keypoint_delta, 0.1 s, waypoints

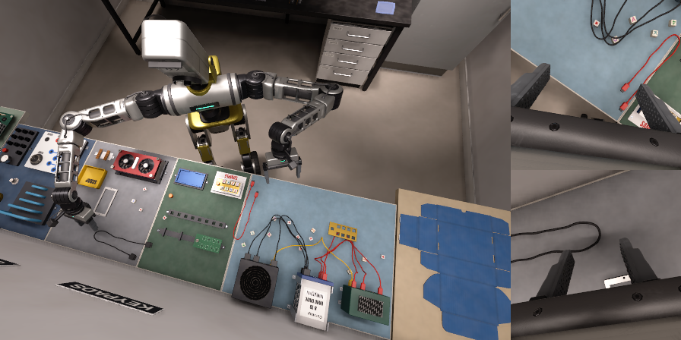R -779 1007 125, -13 90 -42, -95 0 30, 59. L 64 870 288, 8 90 -43, -98 0 -18, 110. Base. Camera 1935, -5 94 34, 100 5 0

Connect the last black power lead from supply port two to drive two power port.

R491521485459500514546500486 L500500500500500500500501500 B500500500
